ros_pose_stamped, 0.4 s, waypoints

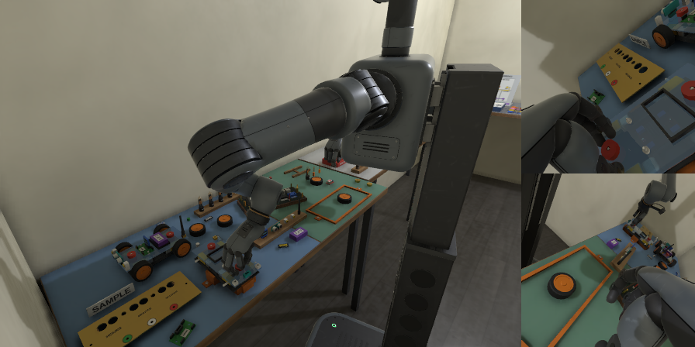R 267 -369 122, 0 1 -100, 12 99 1, 31, tips 17 14 109, 27 79 110, 6 44 75, -13 40 67. L 335 308 67, 1 0 -100, -26 -97 0, 31, tips 16 -23 123, 26 -71 124, 6 -70 124, -13 -40 63. Base. Camera -37 802 632, 46 -78 -42, -87 -49 -4
right_pose: {position: {x: 0.2668, y: -0.3691, z: 0.1216}, orientation: {x: -0.059, y: -0.998, z: -0.003, w: 0.002}}
right_gripper: {position: 0.0314}
right_thumb: {thumb_x: 0.0171, thumb_y: 0.0137, thumb_z: 0.1092}
right_index: {index_x: 0.0269, index_y: 0.0791, index_z: 0.1101}
right_middle: {middle_x: 0.0056, middle_y: 0.0440, middle_z: 0.0748}
right_ring: {ring_x: -0.0131, ring_y: 0.0402, ring_z: 0.0667}
left_pose: {position: {x: 0.3350, y: 0.3080, z: 0.0668}, orientation: {x: 0.992, y: -0.130, z: 0.005, w: 0.002}}
left_gripper: {position: 0.0305}
left_thumb: {thumb_x: 0.0163, thumb_y: -0.0233, thumb_z: 0.1227}
left_index: {index_x: 0.0257, index_y: -0.0705, index_z: 0.1241}
left_middle: {middle_x: 0.0056, middle_y: -0.0700, middle_z: 0.1240}
left_ring: {ring_x: -0.0132, ring_y: -0.0404, ring_z: 0.0629}
base: {forward: 0.0000, left: 0.0000, turn_left: 0.000}

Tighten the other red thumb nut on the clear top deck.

right_pose: {position: {x: 0.2672, y: -0.3688, z: 0.1216}, orientation: {x: -0.059, y: -0.998, z: -0.003, w: 0.002}}
right_thumb: {thumb_x: 0.0170, thumb_y: 0.0132, thumb_z: 0.1092}
right_index: {index_x: 0.0270, index_y: 0.0793, index_z: 0.1109}
right_middle: {middle_x: 0.0056, middle_y: 0.0440, middle_z: 0.0749}
right_ring: {ring_x: -0.0132, ring_y: 0.0402, ring_z: 0.0667}
left_pose: {position: {x: 0.3356, y: 0.3101, z: 0.0786}, orientation: {x: 0.999, y: -0.034, z: 0.004, w: 0.001}}
left_gripper: {position: 0.0000}
left_thumb: {thumb_x: 0.0202, thumb_y: -0.0547, thumb_z: 0.1131}
left_index: {index_x: 0.0247, index_y: -0.0555, index_z: 0.1207}
left_middle: {middle_x: 0.0056, middle_y: -0.0549, middle_z: 0.1193}
left_ring: {ring_x: -0.0131, ring_y: -0.0402, ring_z: 0.0638}
